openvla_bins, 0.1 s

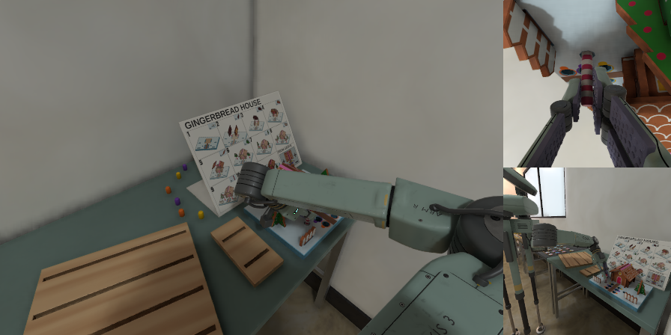R 157 127 644, 62 39 68, -47 -50 72, 11. Base. Camera 540, 0 -82 -57

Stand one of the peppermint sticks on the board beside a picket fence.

128 128 128 128 128 128 61 128 128 128
